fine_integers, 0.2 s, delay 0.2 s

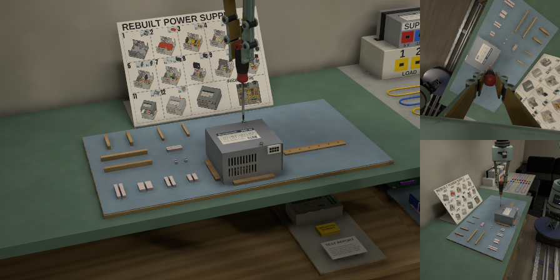R 944 -208 290, -4 -2 -100, 68 -73 -1, 30. Base. Camera 914 1263 816, 7 -89 -46, -100 -6 -3
94423,-20764,29024,29161,11534,-637,3046,0,0,0

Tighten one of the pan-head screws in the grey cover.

94263,-20551,29103,23679,20382,-581,2112,-2,1,0
